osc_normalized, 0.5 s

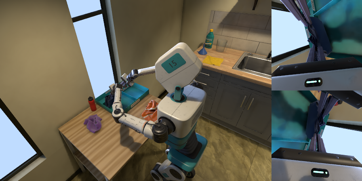R 733 -99 171, 64 24 -73, 71 18 68, 5. L 740 3 148, 66 -18 -73, -73 9 -68, 9. Base. Camera -259 748 1132, 53 -58 -62, -77 -63 -7

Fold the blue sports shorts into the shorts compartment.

[-0.175, 0.016, -0.156, 0.008, -0.042, 0.010, 0.94, -0.137, 0.016, -0.140, 0.000, -0.028, -0.001, 0.93, 0.000, 0.000, 0.000]
